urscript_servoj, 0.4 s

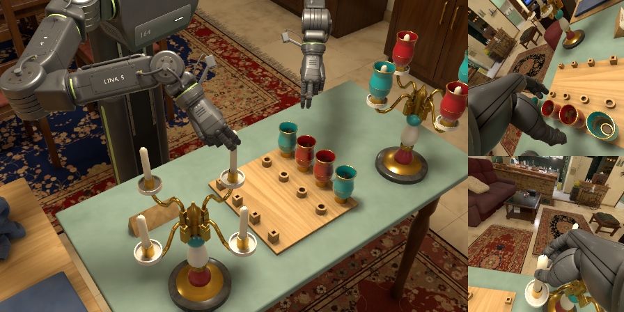R joints 76 57 -72 113 50 -66 94, 584 -186 381, 24 45 -86, 91 -41 4, 10, tips 13 27 105, 20 50 105, 5 49 105, -9 36 47, -18 35 43. L joints 75 66 -89 114 79 -44 0, 483 196 253, 0 0 -100, -65 76 0, 68, tips 13 1 105, 20 -79 106, 5 -79 105, -8 -33 56, -18 -33 50. Torso joints 817. Base. Camera 1187 -771 1090, -53 52 -67, 70 71 -1
servoj([1.3313, 1.0011, -1.2512, 1.9776, 0.8703, -1.1456, 1.6350]) # right
rq_move(223) # right
set_thumb([0.013, 0.027, 0.105]) # right
set_index([0.020, 0.050, 0.105]) # right
set_middle([0.005, 0.049, 0.105]) # right
set_ring([-0.009, 0.036, 0.047]) # right
set_little([-0.018, 0.035, 0.043]) # right
servoj([1.3159, 1.1467, -1.5517, 1.9970, 1.3834, -0.7704, -0.0047]) # left
rq_move(40) # left
set_thumb([0.013, 0.001, 0.105]) # left
set_index([0.020, -0.079, 0.106]) # left
set_middle([0.005, -0.079, 0.105]) # left
set_ring([-0.008, -0.033, 0.056]) # left
set_little([-0.018, -0.033, 0.050]) # left
set_torso([0.817])
set_base([0.000, 0.000, 0.0000])

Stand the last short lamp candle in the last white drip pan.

servoj([1.3047, 1.0019, -1.2591, 1.9784, 0.8403, -1.1266, 1.6470]) # right
rq_move(255) # right
set_thumb([0.013, 0.036, 0.102]) # right
set_index([0.019, 0.045, 0.104]) # right
set_middle([0.005, 0.044, 0.103]) # right
rq_move(38) # left
set_thumb([0.012, 0.001, 0.105]) # left
set_middle([0.005, -0.080, 0.105]) # left
set_ring([-0.009, -0.033, 0.056]) # left
set_little([-0.018, -0.033, 0.049]) # left
set_base([0.000, 0.000, 0.0003])
